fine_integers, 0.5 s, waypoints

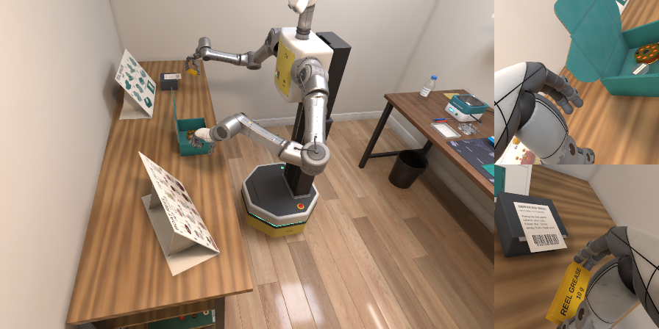R 524 -645 119, 0 0 -100, 64 -77 0, 84, tips 11 3 134, 25 107 136, 7 100 135, -11 46 62. L 568 282 193, 12 -12 -99, -69 70 -17, 58, tips 13 -14 134, 26 -88 135, 7 -87 135, -11 -43 71. Base. Camera 654 1252 1022, -21 -69 -69, -97 24 6
52355,-64535,11916,-29549,-10641,-40,8404,1079,325,13441,2527,10700,13604,713,10000,13527,-1091,4562,6151,56810,28205,19269,-11581,28389,-2446,5761,1259,-1391,13380,2597,-8794,13548,651,-8749,13486,-1089,-4349,7097,0,0,0

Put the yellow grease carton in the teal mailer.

54756,-46344,12295,-28450,-14787,74,6993,984,1042,13416,2536,10752,13605,711,9354,13511,-1089,4527,6164,56811,28234,19250,-11582,28391,-2445,5786,1276,-1398,13382,2594,-8819,13548,649,-8738,13485,-1087,-4349,7107,-1,1,2
